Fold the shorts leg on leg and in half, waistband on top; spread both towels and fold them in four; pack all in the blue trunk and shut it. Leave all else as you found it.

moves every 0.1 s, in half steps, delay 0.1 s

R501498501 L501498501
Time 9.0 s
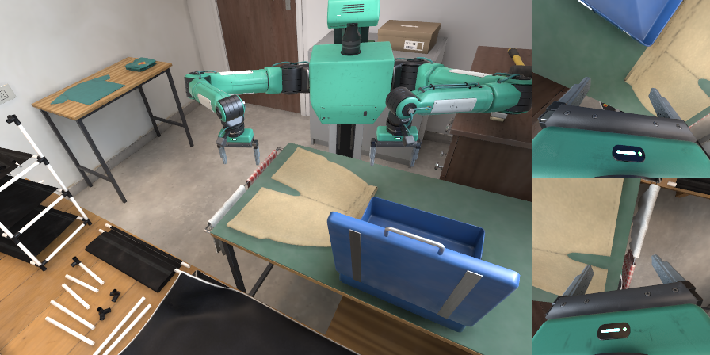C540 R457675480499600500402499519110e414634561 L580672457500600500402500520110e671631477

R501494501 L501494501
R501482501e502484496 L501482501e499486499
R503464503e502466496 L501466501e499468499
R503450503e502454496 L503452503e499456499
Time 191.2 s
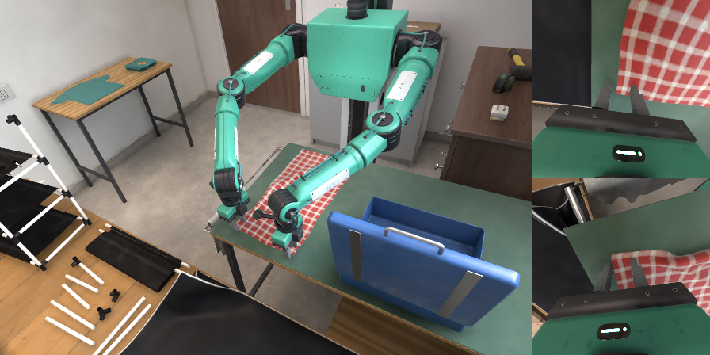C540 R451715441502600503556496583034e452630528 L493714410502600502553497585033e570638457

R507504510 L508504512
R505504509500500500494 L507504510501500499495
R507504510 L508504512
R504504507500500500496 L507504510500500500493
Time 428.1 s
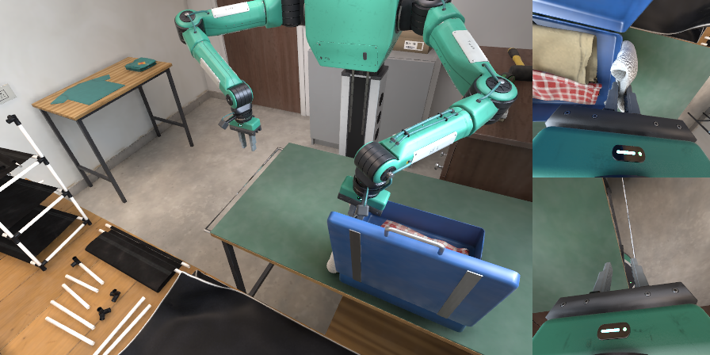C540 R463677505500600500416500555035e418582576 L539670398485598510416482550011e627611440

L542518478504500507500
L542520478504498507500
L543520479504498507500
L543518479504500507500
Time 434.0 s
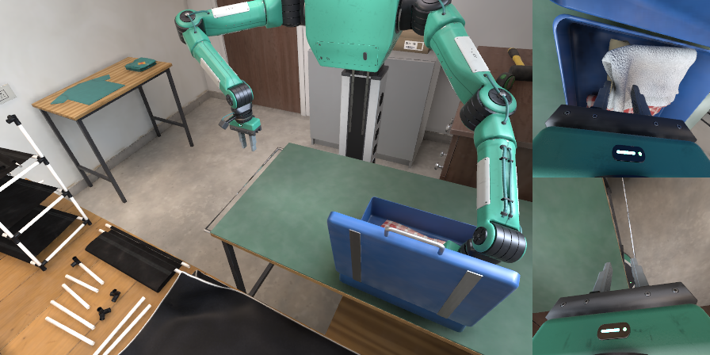C540 R463677505500600500416500555035e418582576 L587699369471594519420465549037e632620444

L514470495497500497505
L511468498497500497500
L506466500496502496500
L503462503495504494500
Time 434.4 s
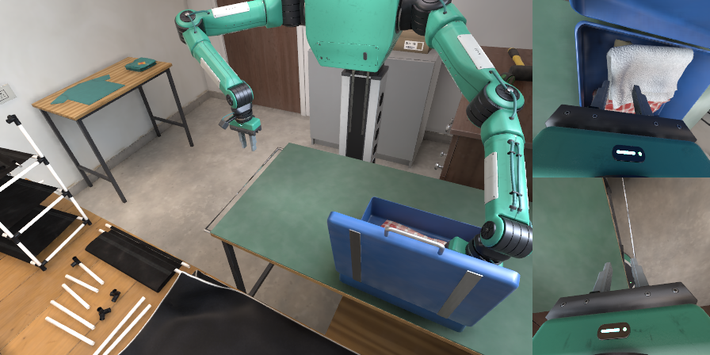C540 R463677505500600500416500555035e418582576 L590694367472595517419468549042e636617443

L500460506493504493500
L498458507493504493500e521476497
L497456508493506493500
L495456507493506493500
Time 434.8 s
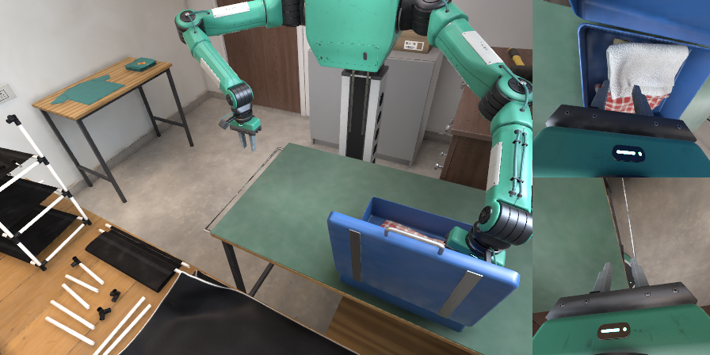C540 R463677505500600500416500555035e418582576 L590686367478597513419474553042e643613443

L492460510493508493500
L489462512492512494500
L487464515492514494500
L482466516492514494500
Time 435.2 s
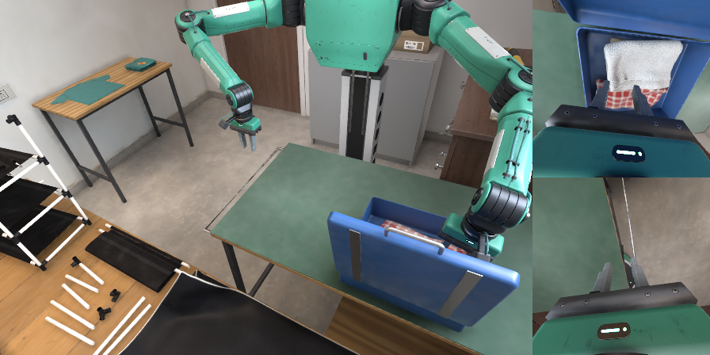C540 R463677505500600500416500555035e418582576 L589678369484598509422482559042e647609443

L473468521492514494500
L469468525492514494500
L466468528492514494500
L463470531490514495500
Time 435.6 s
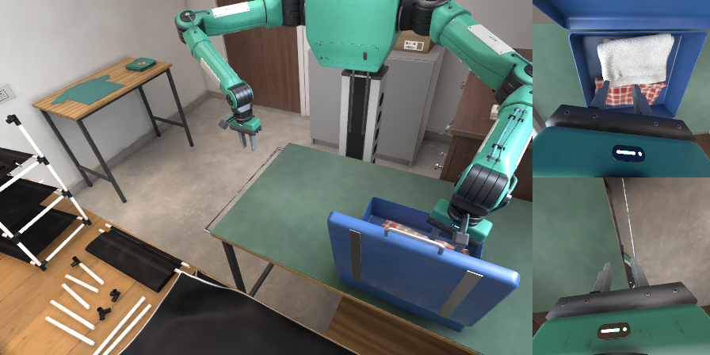C540 R463677505500600500416500555035e418582576 L583671373489599504428490568042e650606443

L462472532492514497500e495484494
L463474531493512495500e489488494
L469480525494510497500e486494494
L475488520496508498500
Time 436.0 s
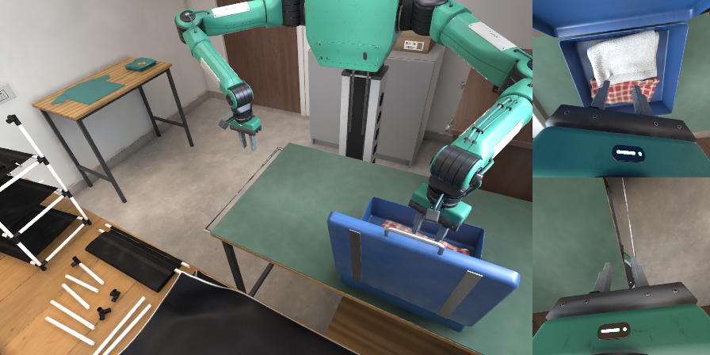C540 R463677505500600500416500555035e418582576 L576665379493600498435497576042e650604442

L484490512
L494494508
hold
hold
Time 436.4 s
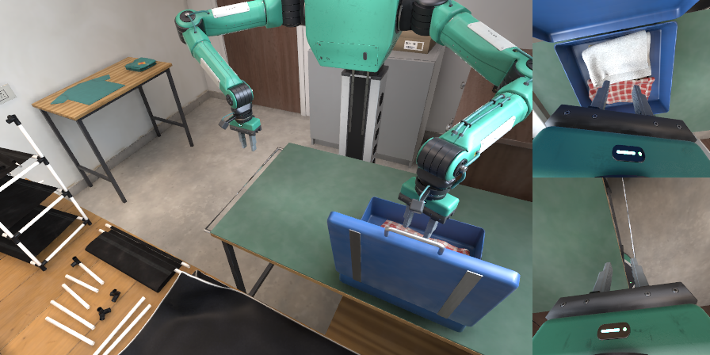C540 R463677505500600500416500555035e418582576 L572663382494600496437499578042e649603442

hold
L500498503499500499500
hold
hold
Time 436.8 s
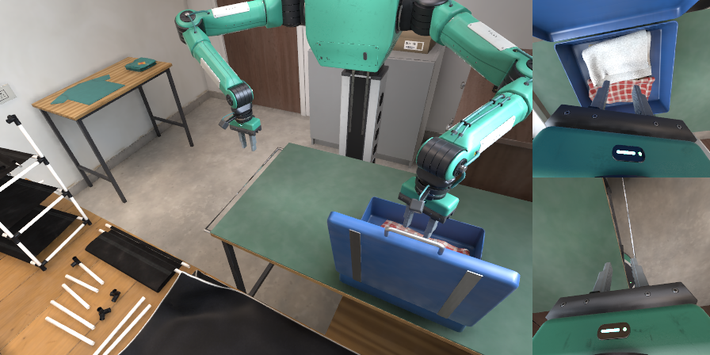C540 R463677505500600500416500555035e418582576 L572663382494600496437499578042e650603442

Re500504500 Le492506497
Re499508501 L501496501e492510497
Re500512503 Le494514497
R500496500e500512503 Le494516497
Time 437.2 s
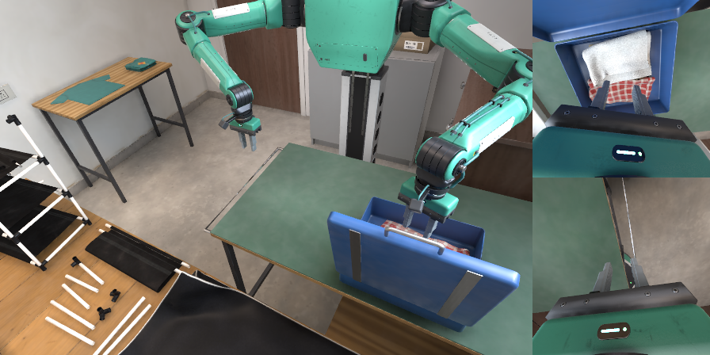C540 R463677505500600500416500555035e418583576 L572663382494600496437500578042e649604442

Re498514504 Le493518495
Re500516506 Le493520495
Re500520506 Le493522495
Re500520506 L499496501e493522495
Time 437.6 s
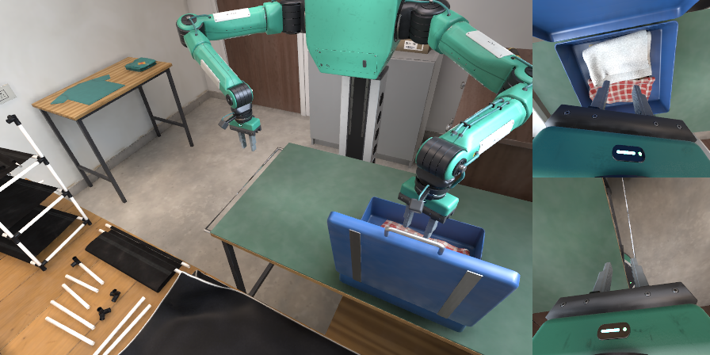C540 R463677505500600500416500555035e417586578 L572663382494600496437500578042e650608442

R500496503e500522506 Le493526495
Re500524508 Le493528495
Re501524507 Le493528495
Re500526506 Le493530495
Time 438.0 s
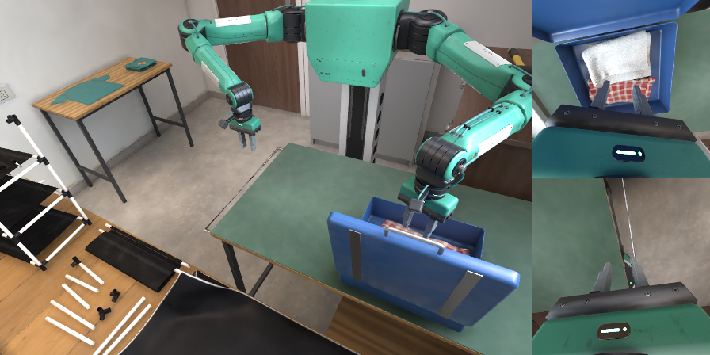C540 R462677505500600500416500555035e417591580 L572663382494600496437500578042e650613441

R501498501e500528506 Le492530497
Re501524504 Le492524497
Re501522504 Le490524495
Re501526504 Le490528495
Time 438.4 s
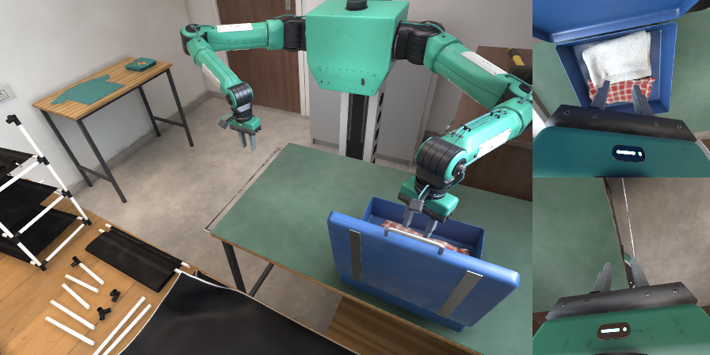C540 R463677505500600500416500555035e417596582 L572663382494600496437500578042e650618440

Re501526504 Le490528495
Re501524504 L500498503e490524495
R501500501e501522501 Le490522495
Re501518501 Le489516497
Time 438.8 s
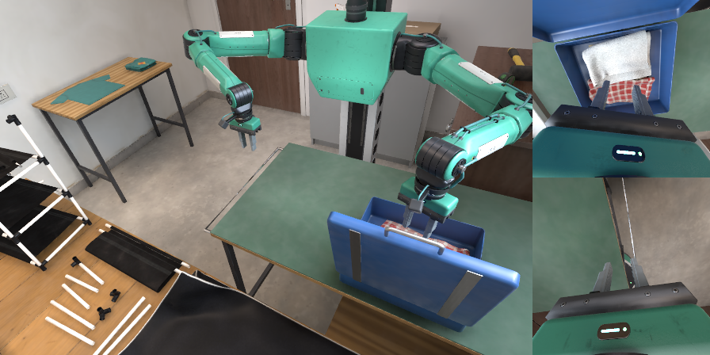C540 R463677505500600500416500555035e418601583 L572663382494600496437500578042e649624440

hold
Re500512500 Le490512498
hold
Re500510500 L501502501e492510497
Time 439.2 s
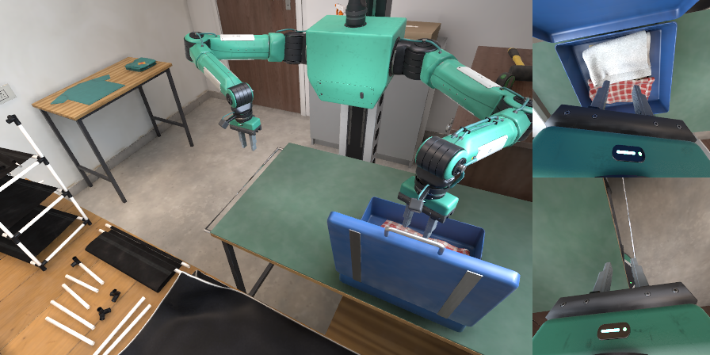C540 R463677505500600500416500555035e418604584 L572663382494600496437500578042e649626440

hold
hold
hold
hold
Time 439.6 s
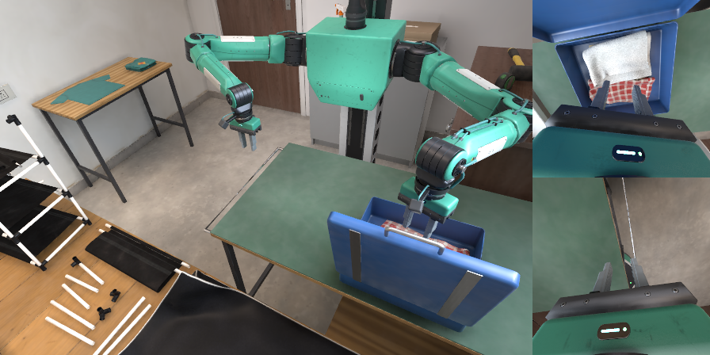C540 R463677505500600500416500555035e418605584 L572663382494600496437500578042e648627440

L500498503
L500492503499502499500
L499484501496506498500
L499474501493510495500
L499466501489512494497
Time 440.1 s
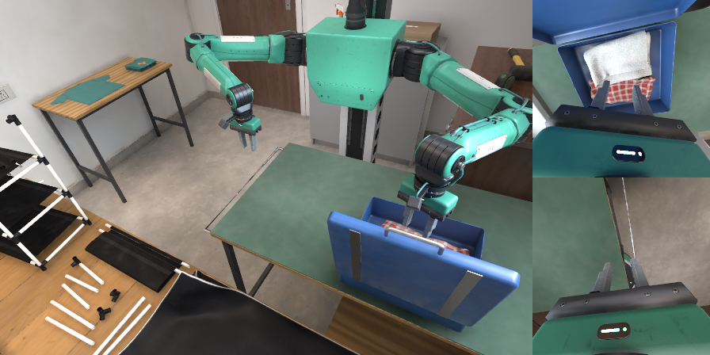C540 R463677504500600500416500555035e418605584 L572661382495600494440502580042e648627439

L497460500486514491500
L496456498485516489500
L494450497482518489500
L493450495481518488500
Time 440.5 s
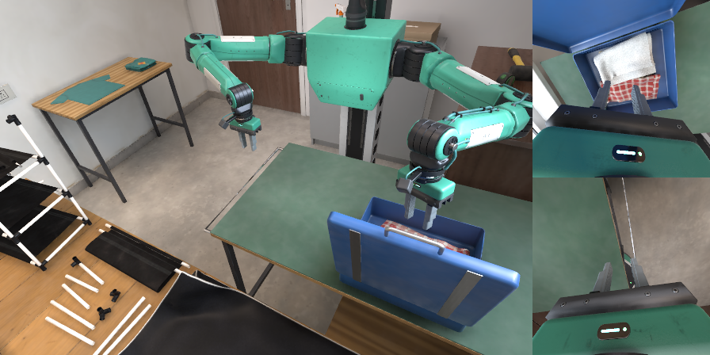C540 R463677505500600500416500555035e418605584 L571653381501599484449514585039e647623439

L493452495482518489500
L493454495484518488496
L493452493482520489500
L490452492482520489496
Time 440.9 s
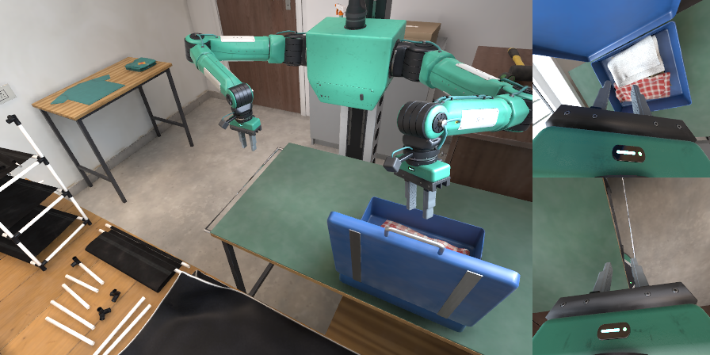C540 R463677505500600500416500555035e418605584 L569643380506595470463530588035e645618439

L492454491482518489500e489474499
L491458490481518488500e489474499
L491458490482518489500
L489458488484518488500
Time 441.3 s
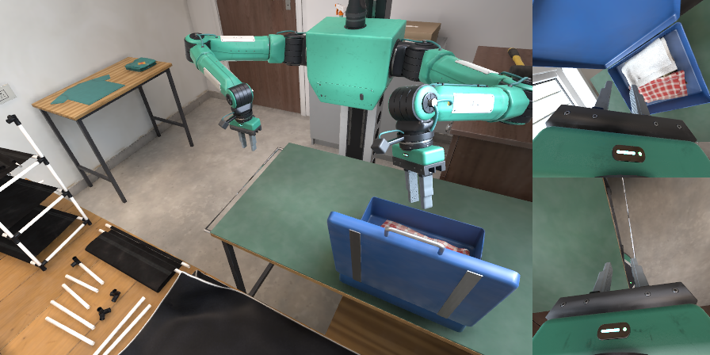C540 R463677505500600500416500555035e418605584 L567633377509590456479544587034e644613439

L491458487482518489500
L488460487482520489497
L487462482482520489500
L483462478481518488500
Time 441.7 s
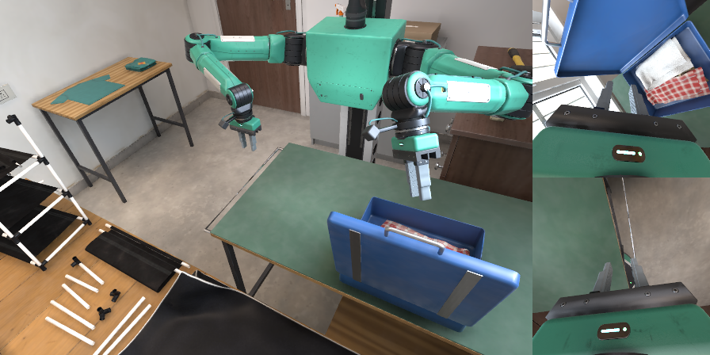C540 R463677505500600500416500555035e418605584 L564625374509583444495556582031e642609439

L479462471481518488500
L475462463482520489500
L472464458482520489500
L470466455482518489497
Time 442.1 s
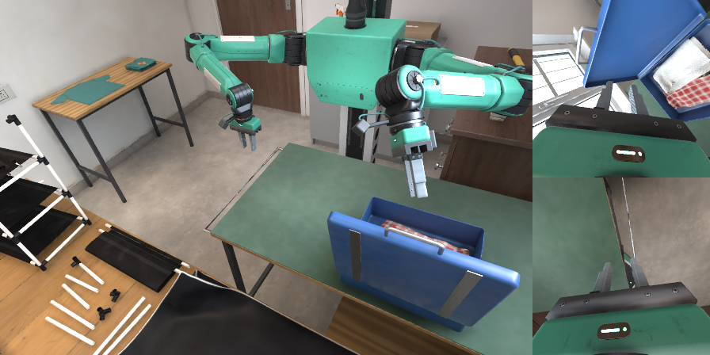C540 R463677505500600500416500555035e418605584 L559617367507574433511566574031e639606439

L467466452482518489500e463482498
L467468452482518489500
L471472456483516491500
L475478463486514494500
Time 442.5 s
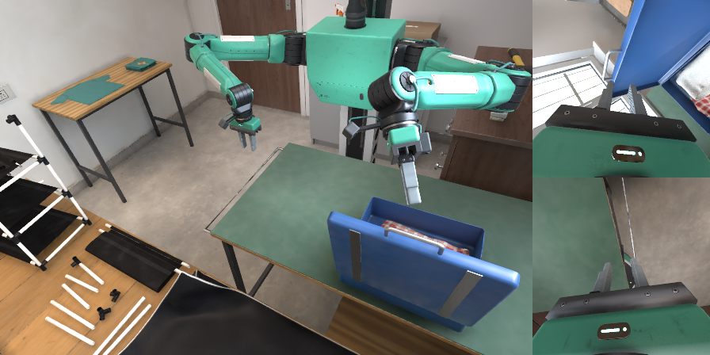C540 R462677505500600500416500555035e418605584 L552611356503564423526573563028e632603438

L483482472489510494500
L490488482493506495500
L493492493496504498500
hold
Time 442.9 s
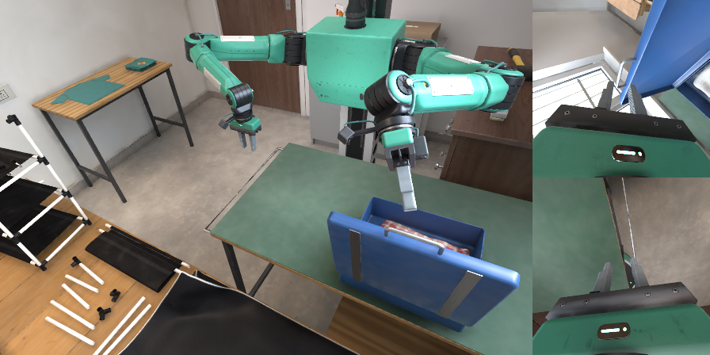C540 R463677505500600500416500555035e418605584 L548608350500559419533576556028e627602438

hold
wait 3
L503500500
hold
hold
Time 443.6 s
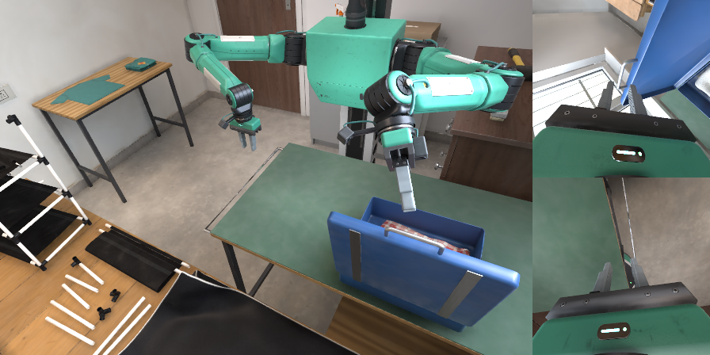C540 R462677505500600500416500555035e418605584 L548608350500559419533576555028e627602438

hold
L501498501
L501500499
L502502496
L502504493
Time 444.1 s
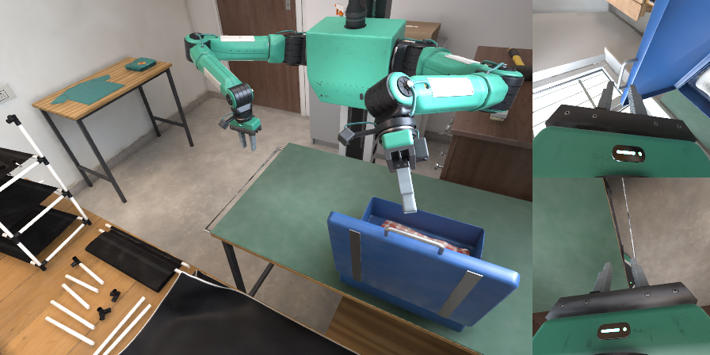C540 R463677505500600500416500555035e418605584 L548608349500559419533576555028e627602438

L502504493
L503504492
L503504492
L503504492
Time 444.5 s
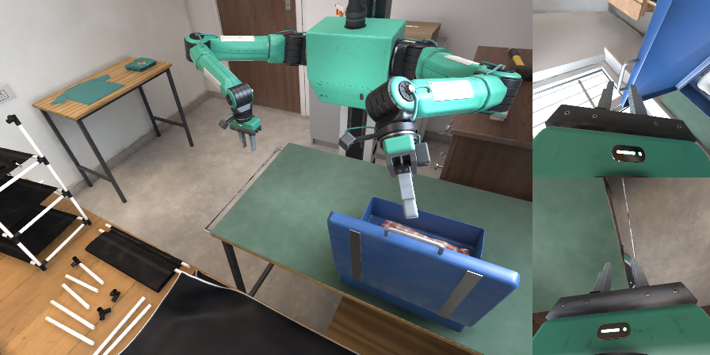C540 R463677505500600500416500555035e418605584 L548610347500559419533576555028e626603438

L502504493
L502504493
L502504493
L502504493
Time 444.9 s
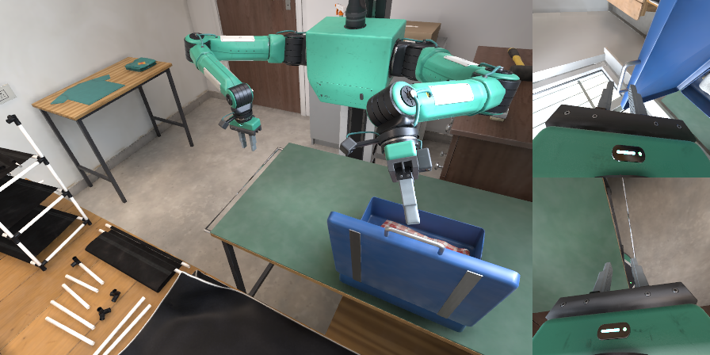C540 R463677505500600500416500555035e418605584 L549611345500559419533576555028e626604438

L502502493
L502502493
L502504493500500500497
L502504493
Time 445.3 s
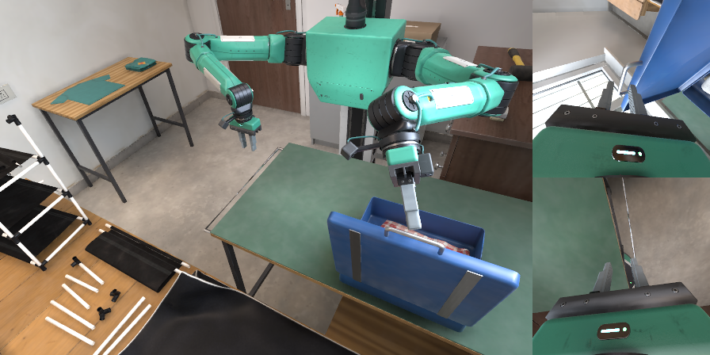C540 R463677505500600500416500555035e418605584 L549612343500559419533576555027e625604438

L502504493
L503504492
L503504492
L503504494
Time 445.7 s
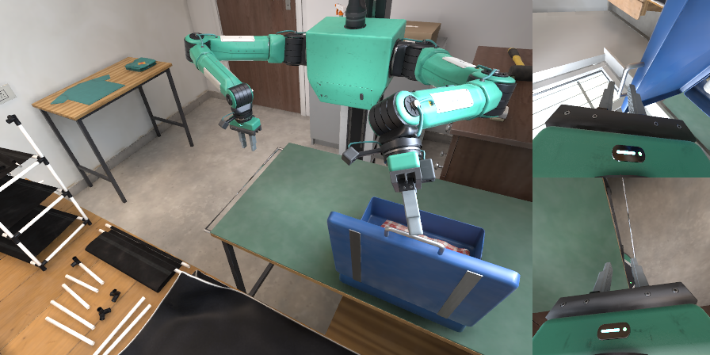C540 R463677505500600500416500555035e418605584 L549614341500559419533576555025e624605438

L503504494
L503504492
L503504492
L502504493497500500500
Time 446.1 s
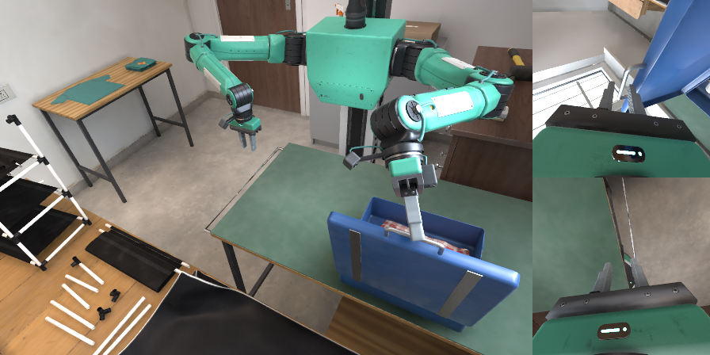C540 R463677505500600500416500555035e418605584 L549615339500559419533576556025e623606437

L500502494
hold
hold
hold
hold
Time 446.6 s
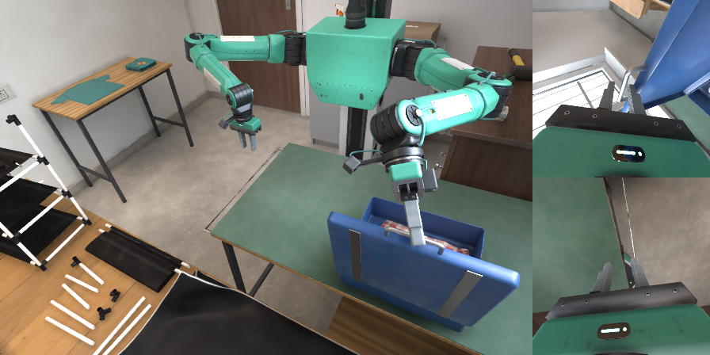C540 R463677505500600500416500555035e418605584 L549616337500558418533577555025e622606437

L503498503500500500496
hold
L501498501500500500496
hold
L501498501500500500496
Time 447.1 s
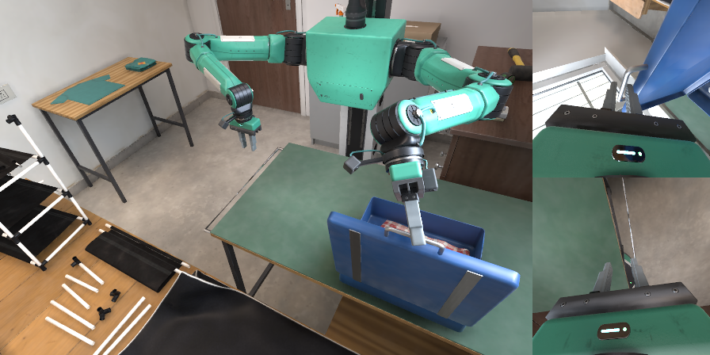C540 R463677505500600500416500555035e418605584 L549616337500558419533577555017e622606437

hold
L503498503500500500497
hold
L501496501500500500497
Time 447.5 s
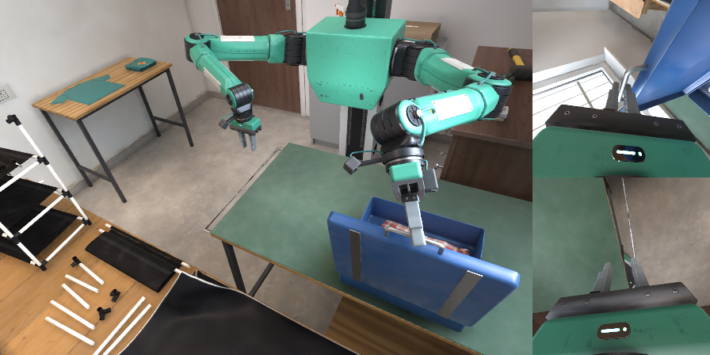C540 R463677505500600500416500555035e418605584 L549616337500558419533577555010e622606437

hold
hold
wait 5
L504492507500498503500
L508490515
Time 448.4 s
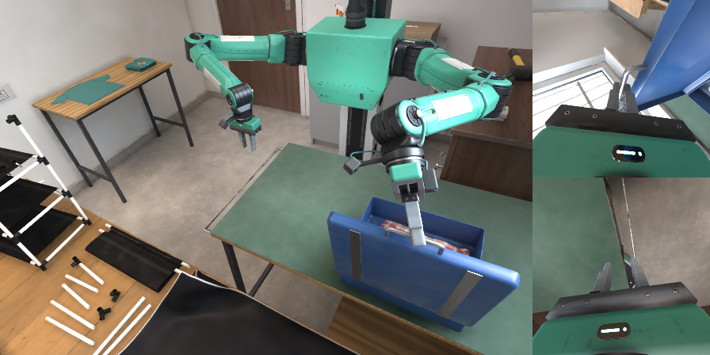C540 R463677505500600500416500555035e418605584 L549616337500558419534576555008e622606437

L513488523501498501500
L518488532503498500500e521490502
L522486539506498500500
L523488544507498499500
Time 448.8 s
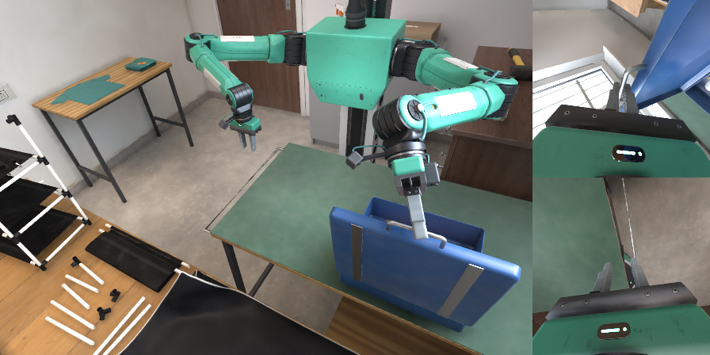C540 R463677504500600500416500555035e418605584 L551615341501559419534576556008e626605438

L523490544506500497500
L523490544504500499500
L525492545506498500500
L525494545507498499500
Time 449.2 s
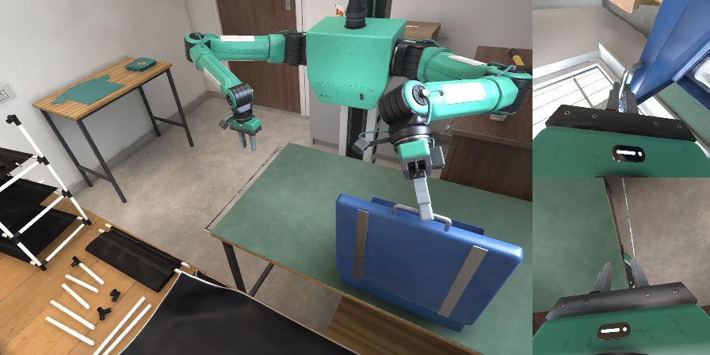C540 R463677504500600500416500555035e418605584 L557613350503561421536573558008e634604438

L525496545506498497500
L525498545506498497500
L523500544507498499500
L523500544507498499500
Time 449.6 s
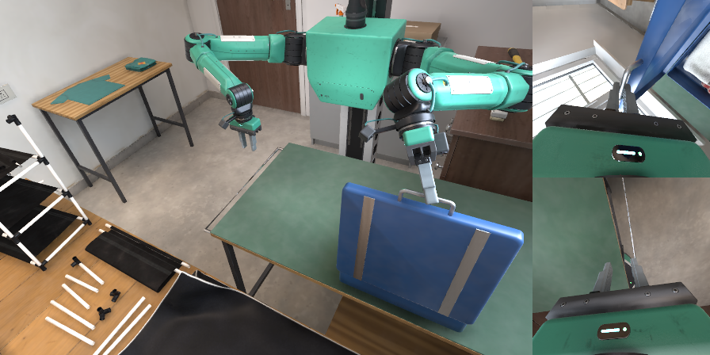C540 R463677505500600500416500555035e418605584 L562613359505564423537570561008e641604440

L522502545506498497500e525498507
L523504546506500497500e525496507
L523506546507500499500e525500507
L522508545507498499500
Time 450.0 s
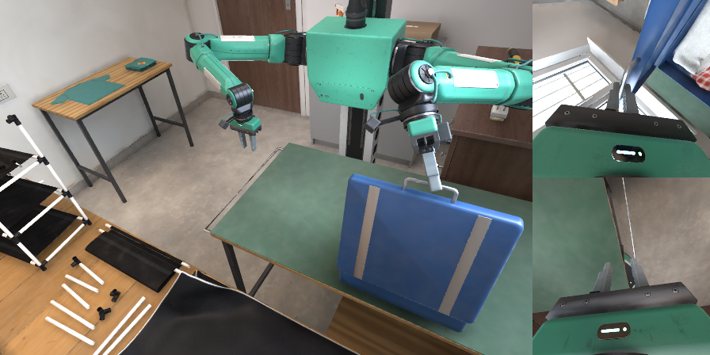C540 R463677504500600500416500555035e418605584 L568614368507566425539567563008e648604441

L522510545507498499500
L521512543507498499500
L521512543506498497500
L519514542506500497500
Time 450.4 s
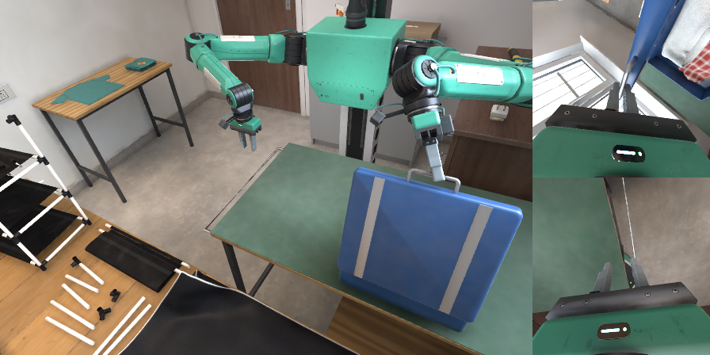C540 R463677504500600500416500555035e418605584 L573616376509569428540564566008e654605443

L518514538507500499500
L514512533
L510510526504498499500
L506506519
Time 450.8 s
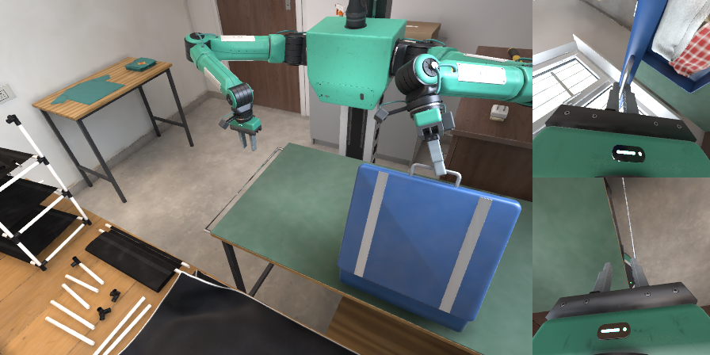C540 R463677504500600500416500555035e418605584 L577619384510570430541561567008e659606444

L502502511
L498500507
hold
hold
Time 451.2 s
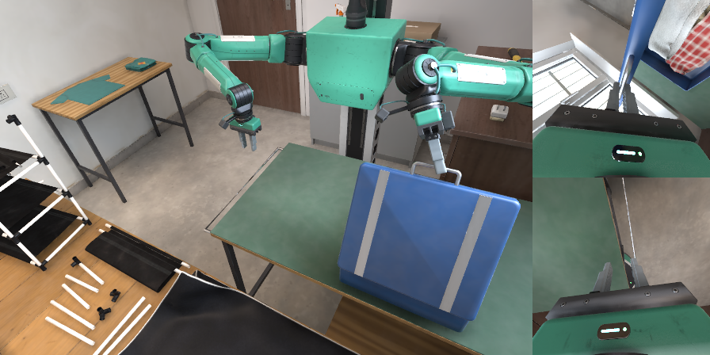C540 R463677504500600500416499555035e418605584 L579620386511571430541560568008e660607445

R500500503499500499500 L500500508504500502500
L502504514506500500500
R500498503 L506508522506500500500
L509512527506500500500
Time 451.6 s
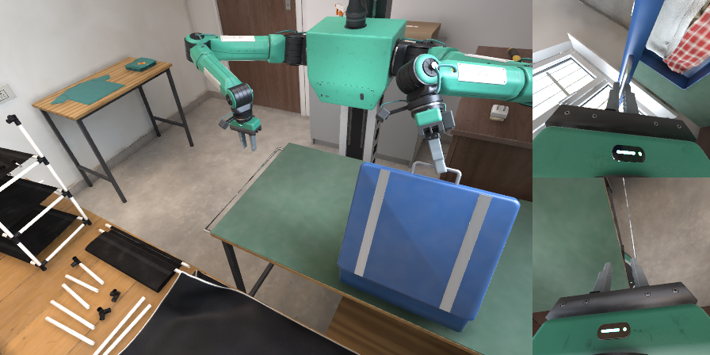C540 R463677504500600500416500555035e418605584 L580621387512572432542559569008e661607445

L514516533504498499500e513504505
L515520538504498499500e514502506
L516522539507500499500e518506508
L516524539507500499500e518506508
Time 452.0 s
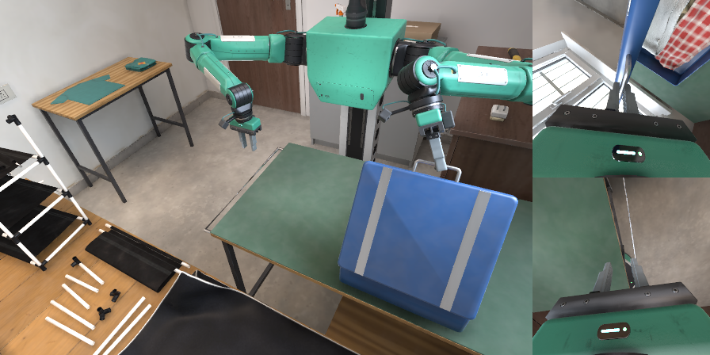C540 R463677504500600500416500555035e418605584 L584626394513574434543556571008e665608447

L516526539506498497500e517510506
L515526538506498497500
L515528538507498499500
L514528536507500499500
